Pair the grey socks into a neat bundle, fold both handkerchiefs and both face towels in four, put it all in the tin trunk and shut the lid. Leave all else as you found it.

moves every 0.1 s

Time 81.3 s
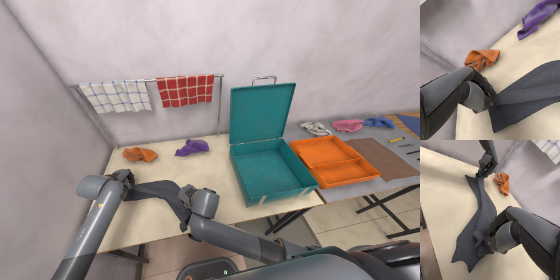C545 R477658309500600500432500574000t517544620i524557623m506556623r487554621e575624255 L407658331500600500519500402000t517457622i524443624m506444623r487448621e413619219 E490545

R493513498e497500502 L498513495
R494512498 L497512496
R495510497 L496511495
R495508495 L495509494
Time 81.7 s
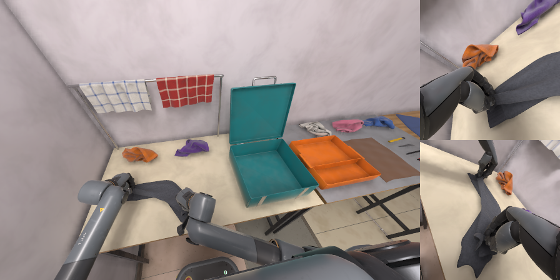C545 R474663308500600500432500574000t517544620i524557623m506556623r487554621e574624255 L406664329500600500519500402000t517457622i524443624m506444623r487448621e414619216 E490545

R496508494 L494508492
R496507495 L495507493
R498504497 L497505496
hold
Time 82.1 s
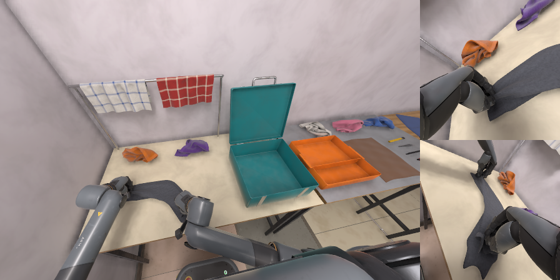C545 R473666306500600500432500574000t517544620i524557623m506556623r487554621e573625254 L404666327500600500519500402000t517457622i524443624m506444623r487448621e414619214 E490545

hold
R500500500
hold
Rt501504499 Lt501495498i499506498m500502500r500499500
Ri500495498 Lt500503501i500501500m500498501r500495500
Rt500501500i500497499m500501500r500501500 Lt500508502i500497500m500496501r499492500
Rt500494502i500501501m500503502r500504500 Lt500509502m500496501
